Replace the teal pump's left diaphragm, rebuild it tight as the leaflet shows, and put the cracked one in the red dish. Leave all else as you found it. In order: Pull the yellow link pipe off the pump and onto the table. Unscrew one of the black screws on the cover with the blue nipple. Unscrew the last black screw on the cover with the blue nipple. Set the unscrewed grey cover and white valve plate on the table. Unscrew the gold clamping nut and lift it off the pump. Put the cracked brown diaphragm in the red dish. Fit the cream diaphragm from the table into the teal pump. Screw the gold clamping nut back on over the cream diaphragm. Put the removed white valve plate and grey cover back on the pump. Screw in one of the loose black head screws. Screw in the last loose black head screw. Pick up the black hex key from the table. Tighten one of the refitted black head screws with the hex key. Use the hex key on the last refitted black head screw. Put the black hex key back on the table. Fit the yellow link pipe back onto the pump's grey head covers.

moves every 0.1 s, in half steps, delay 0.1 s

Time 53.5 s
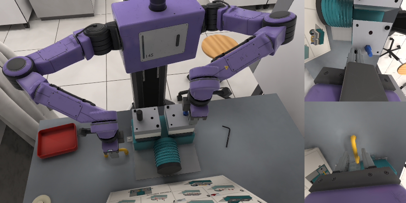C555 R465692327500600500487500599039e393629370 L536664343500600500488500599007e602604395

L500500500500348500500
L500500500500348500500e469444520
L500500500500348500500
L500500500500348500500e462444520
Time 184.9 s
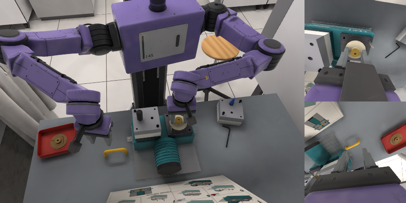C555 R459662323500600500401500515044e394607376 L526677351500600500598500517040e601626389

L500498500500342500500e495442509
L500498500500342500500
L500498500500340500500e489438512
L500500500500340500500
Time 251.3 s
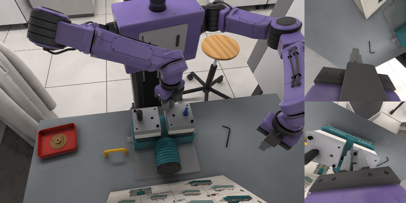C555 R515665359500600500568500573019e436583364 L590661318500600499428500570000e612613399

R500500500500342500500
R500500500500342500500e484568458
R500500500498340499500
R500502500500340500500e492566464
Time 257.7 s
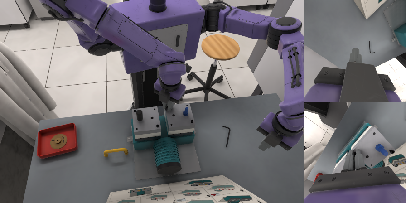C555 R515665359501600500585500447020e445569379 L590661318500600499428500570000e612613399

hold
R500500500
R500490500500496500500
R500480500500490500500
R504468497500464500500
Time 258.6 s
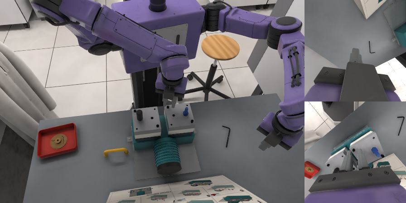C555 R517659358500600500598500483019e441571376 L590661318500600499428500570000e612613399

R516478486498360499500e485554440
R516478486498358499500e490554442
R516478486498358499500e495554445
R516478486499358502500e500554450
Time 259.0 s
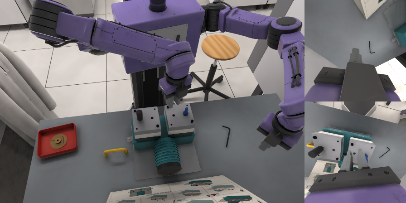C555 R519655356501600500582499558019e438579367 L590661318500600499428500570000e612613399

R516480486499358502500e505554453
R518480487500358500500e507554456
R518482487500358500500e510552460
R519486485498358499500e515554460
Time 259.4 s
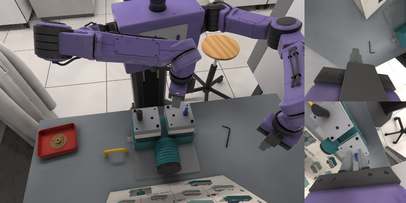C555 R522652354500600500515500599019e438588359 L590661318500600499428500570000e612613399

R522490484498358499500e518556462
R523496483500358500500e523560462
R524500481500358500500e528562465
R523504483500358500500e529564468
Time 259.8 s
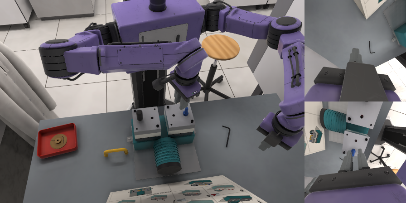C555 R526650351500600500439500580019e441597352 L590661318500600499428500570000e612613399

R523506483498358499500e529566470
R523508483498358499500e530568473
R523510483498358499500e533570477
R523510483498358499500e535568480
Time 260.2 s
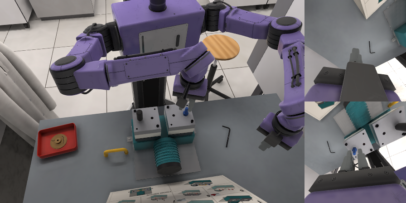C555 R529651349500600500401500512019e446608347 L590661318500600499428500570000e612613399

R523510483498358499500e534568484
R523510483500358500500e536568488
R523512483500360500500e539568491
R520516484498372499500e535568494
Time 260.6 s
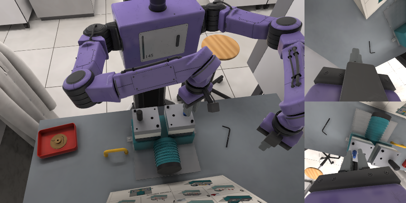C555 R533652346500600500423500437019e452619344 L590661318500600499428500570000e612613399

R518522487498390499500e524548497
R512532490498424499500e514540499
R506540497500454500500e505540498
R502544496
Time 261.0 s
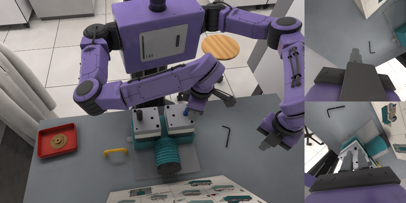C555 R536656344500600500470500405019e456628344 L590662318500600499428500570000e612613399

R500540500500492500500
R500534500
R500522500
hold
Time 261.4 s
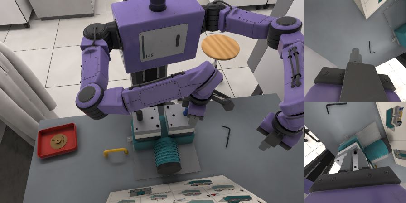C555 R536663343500600500476500403019e456634344 L590661318500600499428500570000e612613399

R500504500500500500481
hold
hold
hold
hold
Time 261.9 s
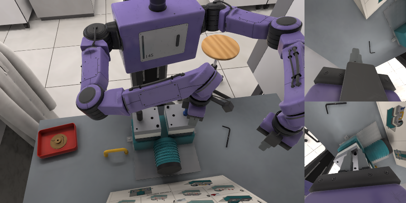C555 R536664343500600500476500403019e456635344 L590661318500600499428500570000e612613399

hold
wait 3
R500500500500508500500
R500500500500550500500
R500500500500598500500e489460499
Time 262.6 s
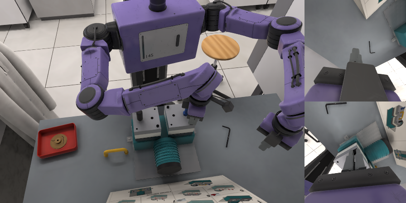C555 R536664343500600500475500403008e456635344 L590661318500600499428500570000e612613399

R500502500500636500500
R499502502500652500500e486442501
R499502502500656500500
R499502502500658500500e490442506
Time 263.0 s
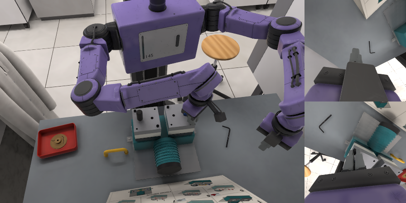C555 R536664343501600500423500437008e454627344 L590661318500600499428500570000e612613399

R499502502502658501500
R501502503503660499500e492440511
R501502503503660499500
R501502503503660499500e498438517
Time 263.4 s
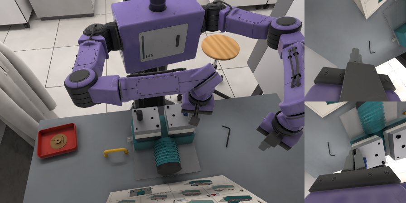C555 R536664343500600500402500520008e452617345 L590662318500600500428500570000e612613399

R501502503502658501500
R501502503500658500500e502440522
R502502501500658500500
R502502501500658500500e506442526
